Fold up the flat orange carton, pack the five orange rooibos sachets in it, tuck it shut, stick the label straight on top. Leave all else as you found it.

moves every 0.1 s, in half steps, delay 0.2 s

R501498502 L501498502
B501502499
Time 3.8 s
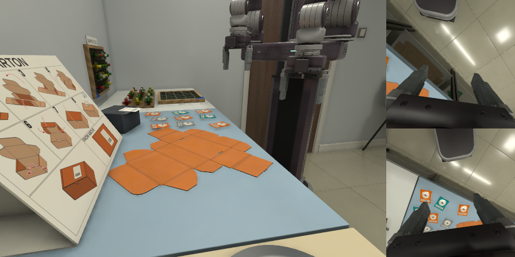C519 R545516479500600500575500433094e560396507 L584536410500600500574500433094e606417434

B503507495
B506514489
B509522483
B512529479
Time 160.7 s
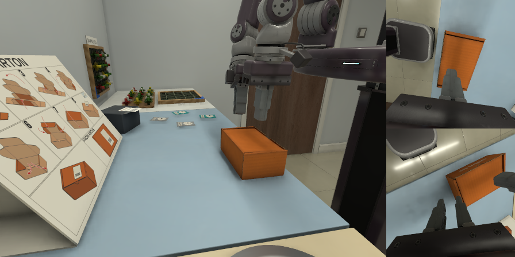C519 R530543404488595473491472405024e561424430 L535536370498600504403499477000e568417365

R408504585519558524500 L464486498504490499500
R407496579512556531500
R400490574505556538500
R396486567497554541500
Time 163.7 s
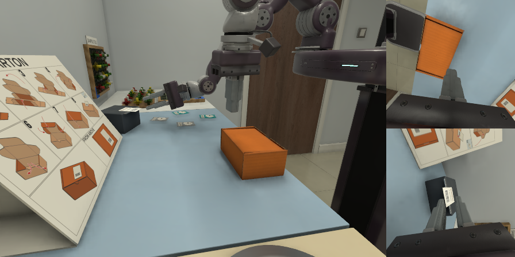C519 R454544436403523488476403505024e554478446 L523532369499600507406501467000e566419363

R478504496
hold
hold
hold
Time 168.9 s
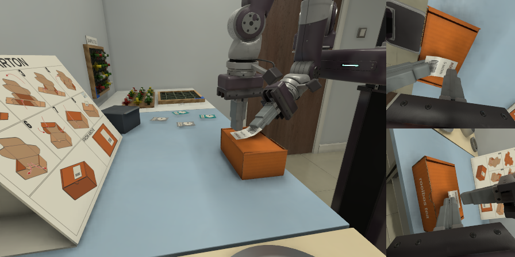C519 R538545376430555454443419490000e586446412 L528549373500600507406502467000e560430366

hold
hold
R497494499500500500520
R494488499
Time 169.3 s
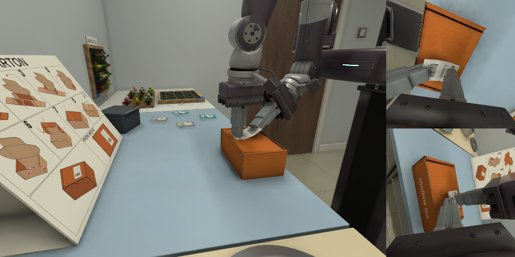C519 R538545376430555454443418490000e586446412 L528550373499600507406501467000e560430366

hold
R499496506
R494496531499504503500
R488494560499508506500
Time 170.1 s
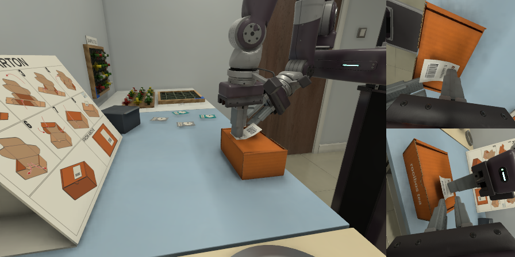C519 R535543388425551459446416495020e582444416 L528550373499600507406501467000e560430366

R475496573501516502500
R476496568500516500500e465498520 Le497506499
R486496544e474500508
R496498515501504502500e491502501
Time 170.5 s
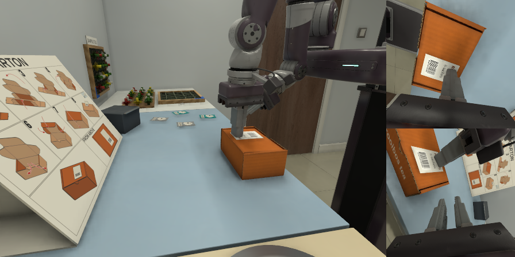C519 R530542404419551469446416502020e577444421 L528550373499600507406501467000e560430366

Re501502497
hold
hold
L506498501
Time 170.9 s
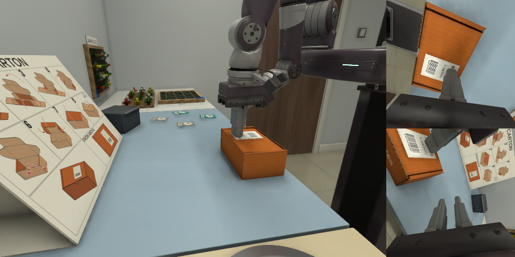C519 R529542407418550472447415503020e576444421 L528550373499600507406501467000e560430366

L508488502
L522486504
L536494507
L531508506
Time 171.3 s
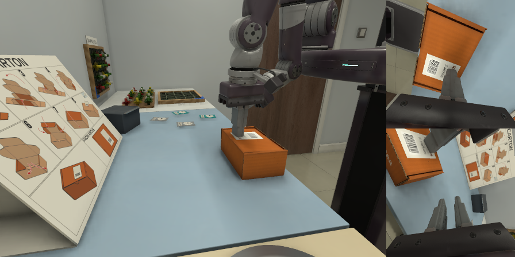C519 R529542407418550472447415503020e576444421 L529548373499600507406501467000e561428367

L512516504
L503512501
hold
L502494499
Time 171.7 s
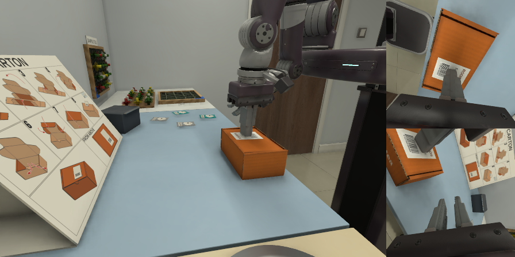C519 R529542407418550472447415503020e576444421 L534550374499600507406501467000e561428367

L506486501
L522486504
L538494505
L529508504
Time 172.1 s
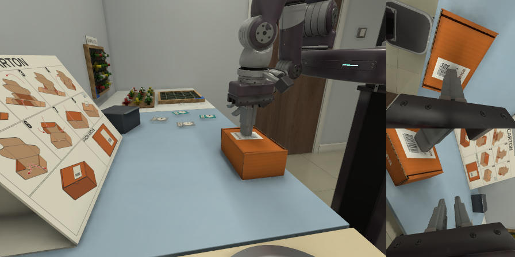C519 R529542407418550472447415503020e576444421 L535548374499600507406501467000e563426367

L512518504
L503514501
L500504500
hold
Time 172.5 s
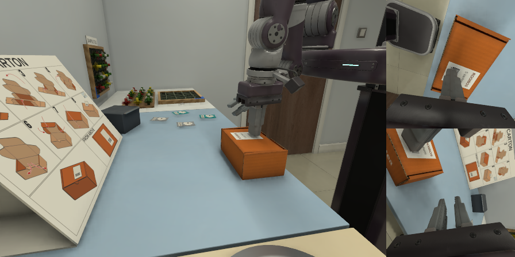C519 R529542407418550472447415503020e576444421 L540550375499600507406501467000e563427368

hold
L500488500500500500540
L499470498500500500540
L494446492500500500537
L492432481
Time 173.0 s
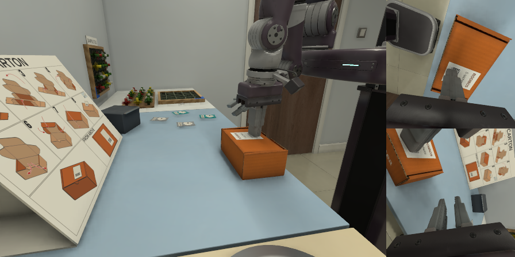C519 R529542407418550472447415503020e576444421 L540548375499600507406501467028e564424368

L486424466
L481422452
L480422446
L482428449
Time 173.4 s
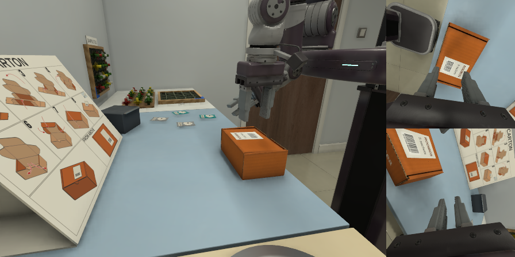C519 R529542407418550472447415503020e576444421 L537534370499600507406501467050e572414362

L491454470
L498482490
hold
hold
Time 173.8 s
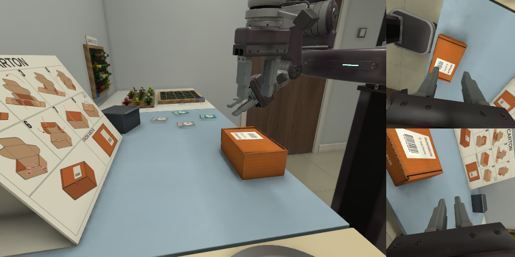C519 R529542407418550472447415503020e576444421 L534522361499600507406501467050e577410359

hold
hold
hold
hold
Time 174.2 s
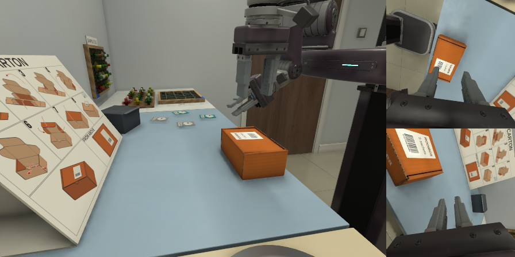C519 R529542407418550472447415503020e576444421 L533522361499600507406502467050e577410359

hold
hold
hold
hold
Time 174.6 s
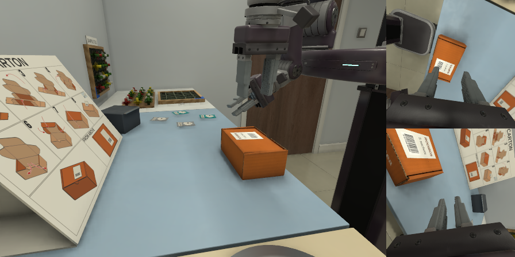C519 R529542407418550472447415503020e576444421 L533522361499600507406502467050e577410359

hold
hold
hold
hold
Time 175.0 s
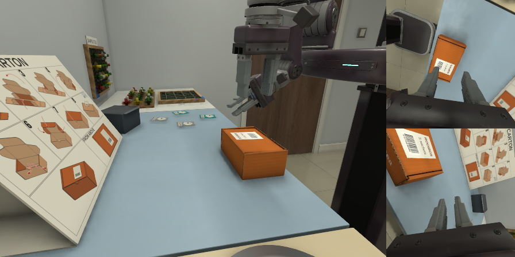C519 R529542407418550472447415503020e576444421 L533522361499600507406502467050e577410359

done
